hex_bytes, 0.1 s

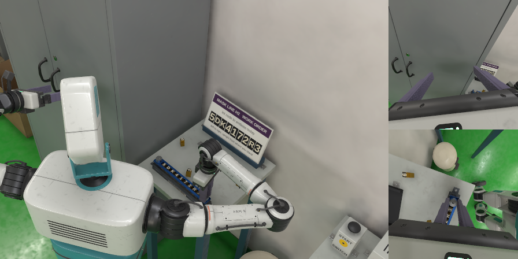R 109 1340 960, 0 100 0, -54 0 -84, 25. L -404 1001 1134, 57 37 73, 81 -34 -47, 128. Base. Camera 1405, 4 72 70, 100 -5 0

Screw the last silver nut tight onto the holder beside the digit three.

800800800800800800B07800800800800800800000800800800
